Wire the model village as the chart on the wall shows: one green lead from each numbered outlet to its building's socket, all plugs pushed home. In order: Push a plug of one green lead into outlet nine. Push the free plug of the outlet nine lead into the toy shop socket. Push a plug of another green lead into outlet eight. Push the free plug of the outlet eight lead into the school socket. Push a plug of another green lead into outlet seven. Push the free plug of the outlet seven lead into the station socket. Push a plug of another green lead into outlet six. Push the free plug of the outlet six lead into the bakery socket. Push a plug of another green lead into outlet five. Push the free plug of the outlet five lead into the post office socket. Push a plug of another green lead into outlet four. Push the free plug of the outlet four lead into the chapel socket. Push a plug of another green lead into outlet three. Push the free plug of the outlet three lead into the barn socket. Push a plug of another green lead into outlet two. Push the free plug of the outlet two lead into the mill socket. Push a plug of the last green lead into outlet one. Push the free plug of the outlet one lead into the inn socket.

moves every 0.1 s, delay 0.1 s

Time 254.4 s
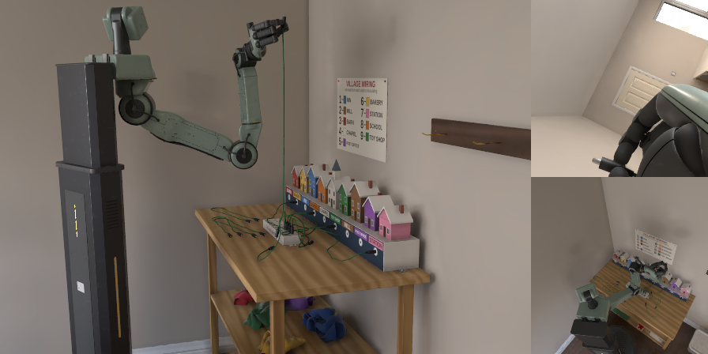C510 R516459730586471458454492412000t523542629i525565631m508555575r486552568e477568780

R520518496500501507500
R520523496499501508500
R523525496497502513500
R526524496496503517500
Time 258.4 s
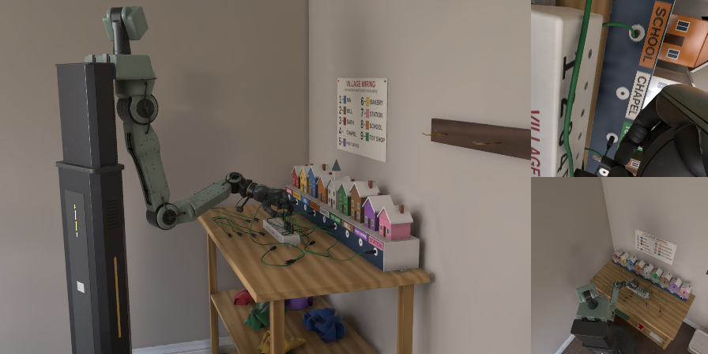C510 R515632807540542419591495542000t524542629i525565631m508555575r486552567e400625787

hold
Rm500500501
hold
hold
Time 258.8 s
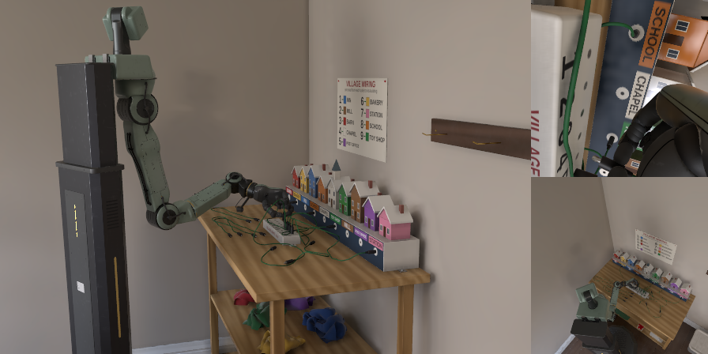C510 R515632807540543419591495542000t524542629i526565631m508555575r486552567e400625787

hold
hold
hold
R500496500501500499500
R500491500502500498500
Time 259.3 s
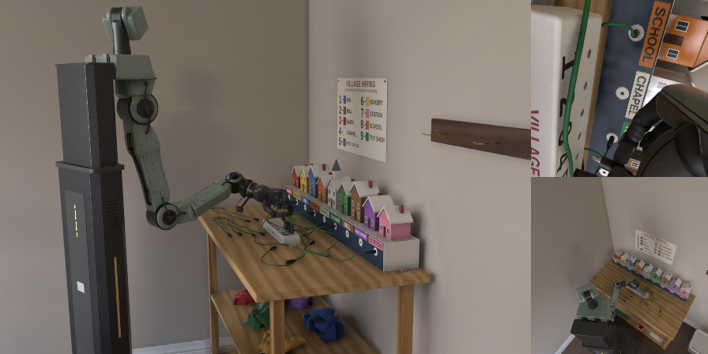C510 R515632807540543419591495542000t524542629i526565631m508555575r486552567e400625787

R500482496504501496500
R500472489507503493500
R500461472514508487500
R500455455522513482500
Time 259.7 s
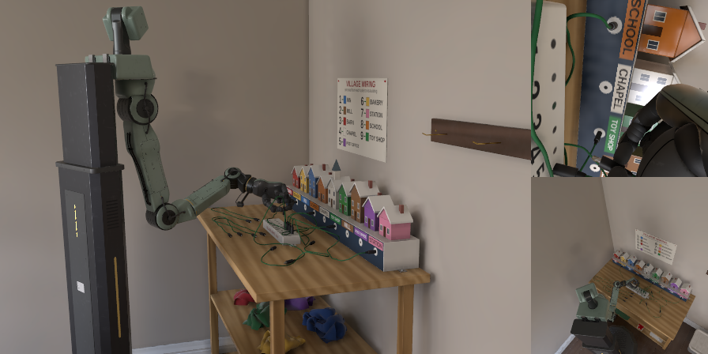C510 R515622803541547422591483537000t524542629i526565631m508555575r486552567e399625785

R500453444526516479500t501510495i501490494r500499501
R501453439527518477500t501512494i501488493
R500454439527519475500t502514493i502487492
R499454440527519473500t502516491i503485490
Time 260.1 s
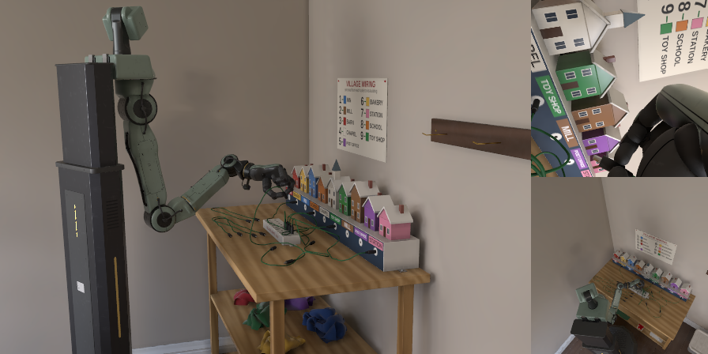C510 R515602779541563434584445500000t523542629i525565631m508555575r486551567e399626781

R499453442526518471500t503518490i504484489
R499452444525517470500t503520489i504482488
R499451445524516469500
R498450446523515467500
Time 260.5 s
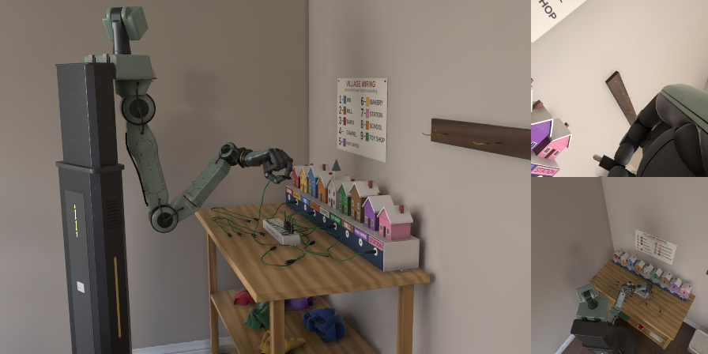C510 R515581754555566448548425455000t524542629i525565631m508555575r486551568e405625779

R498447449522514465500
R498445452521512465500
R498442458519510464500
R499440465517508464500
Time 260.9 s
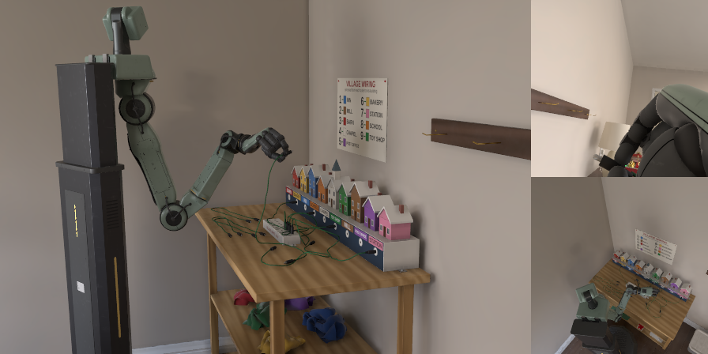C510 R514557733576547456498433426000t524542629i525565631m508555575r486551568e419621776

R499438473515505465500
R499439480513503466500
R499443487510501470500
R499448492508500474500
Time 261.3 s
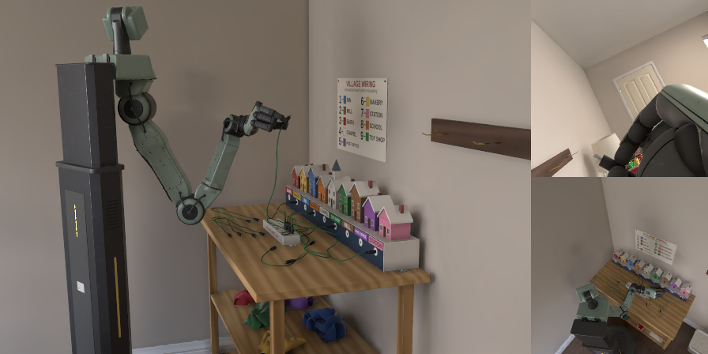C510 R514529722590513457465462415000t524542629i525565631m508555575r486551568e435613772

R500454496507499477500
R500459498506498480500
R500462499505498483500
R500464499504498485500
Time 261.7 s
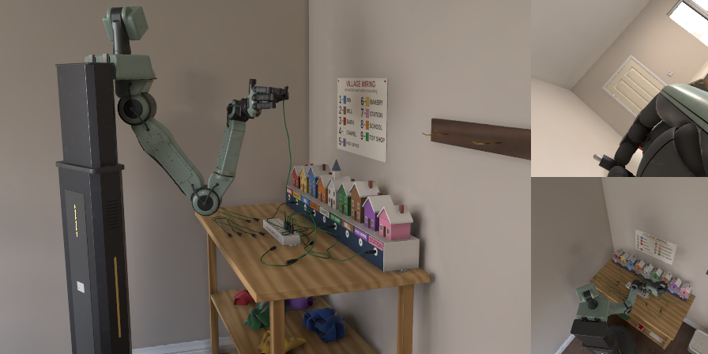C510 R514508720590486459458484411000t524542629i525565631m508555575r486551568e448605771

R500467500503498488500t502518490i504483489
R500470500501499492500t501516491i503485490r500501499
R500472500500500494500t501512494i502489493m500500499
R499473500500500495500t501509496i502491495
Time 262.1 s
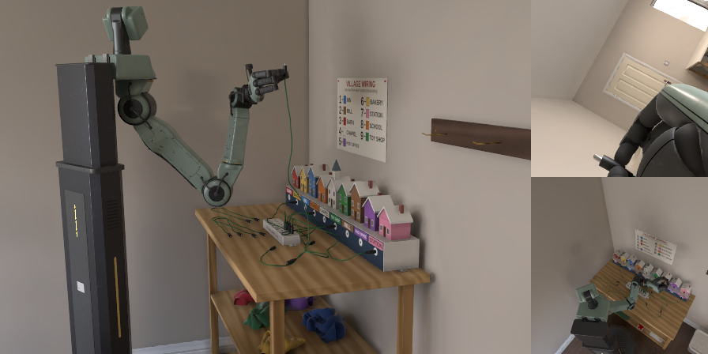C510 R514493720588473461458494410000t523542629i525565631m508555575r486552567e457597771

R499474500500500495500
R500474500499500496500t501509495m500500501
R500474501499500496500
R500475500500500496500
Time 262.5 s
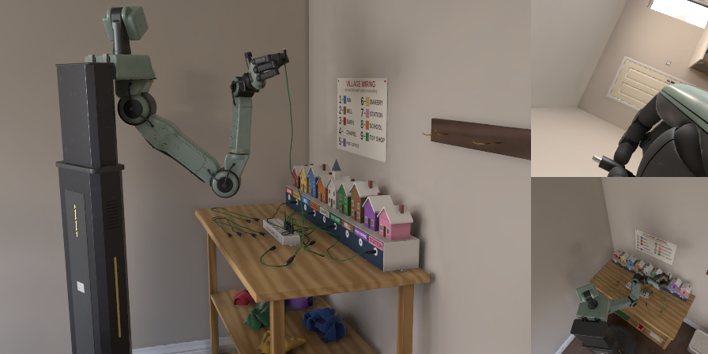C510 R514481720586467461457496410000t523542629i526565631m508555575r486552567e464589770

R500474500500500496500
R500471500499500496500
R500466500499500495500
R500463500500500495500
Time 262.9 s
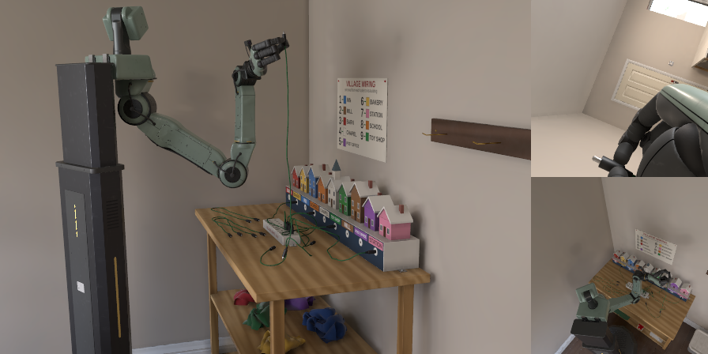C510 R514468720584462461457498410000t523542629i526565631m508555576r486552567e471579770

R499471501500500496500
R499483501
R500493500r500500501
hold
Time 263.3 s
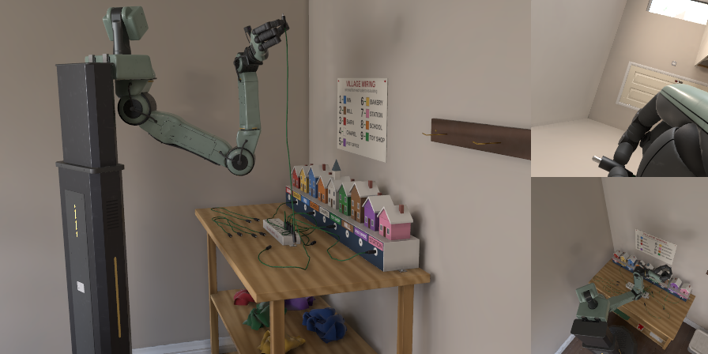C510 R514457720582458461457500410000t523542629i526565631m508555576r486552567e476571770

hold
R499500500
hold
hold
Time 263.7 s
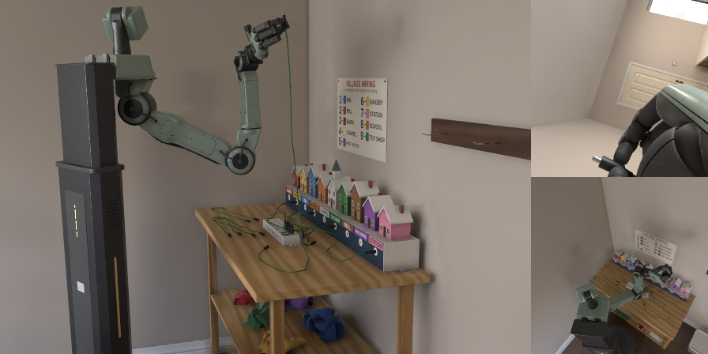C510 R514457720582458461457500410000t523542629i526565631m508555576r486552568e476571769

R502500499
R505500498500500501500
R510500496500501502500
R515501494500501504500
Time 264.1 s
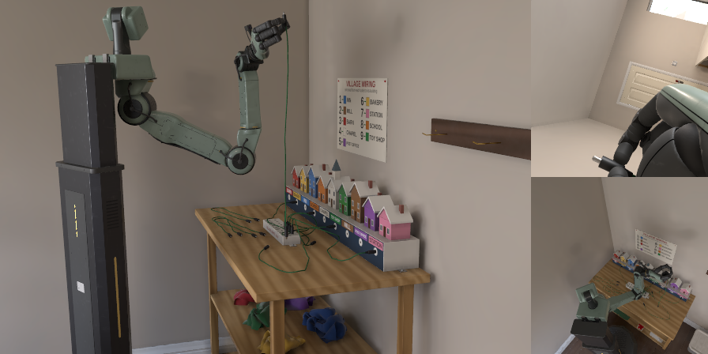C510 R515457719582459461457500410000t523542629i526565631m508555576r486552568e476571769

R518501493501501505500
R518502493501501505500
R515507494500501505500
R513513495500501505500
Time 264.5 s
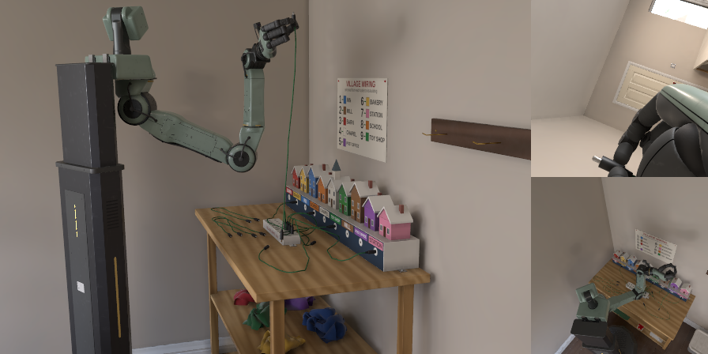C510 R523459716584465459455497411000t523542629i526565631m508555576r486552568e476569767

R512520496500501505500
R511525497500501506500
R513528496500501509500
R516527494498502512500
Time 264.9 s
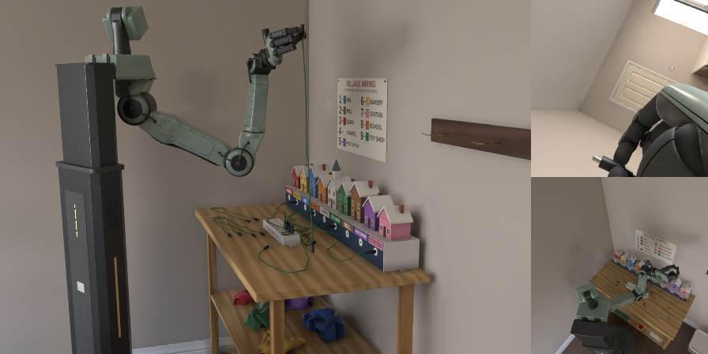C510 R529469714586473457454493411000t523542629i526565631m508555576r486552568e473575766

R518525493496504515500
R518521494495504518500
R515518496495504519500t501510495i501490494
R511516498494504518500t501509495i501491494
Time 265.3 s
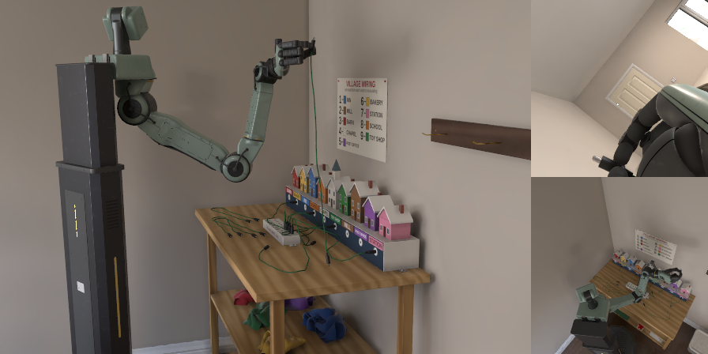C510 R537480711588492454453477415000t523542629i526565631m508555576r486552568e472577765

R506515503494502515500
R500516511494500512500i502491495
R493520524494498510500
R488526537494496510500
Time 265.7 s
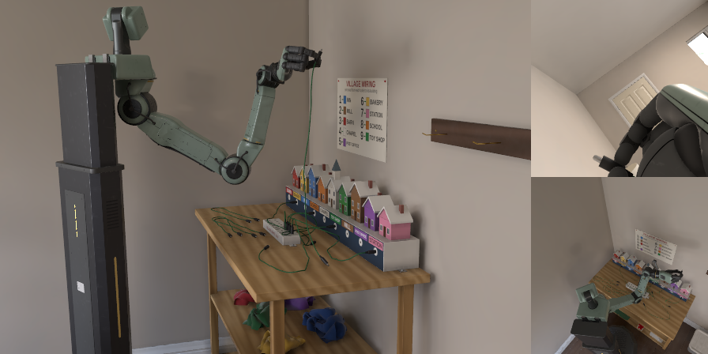C510 R538488714587507452458459419000t523542629i525565631m508555576r486552568e469583768

R483532549492494511500t502512495i502490494
R480538556490493513500t502514493i502488492
R480542557489492515500t502515492i502486491
R481545556488492517500t502517491i502484490
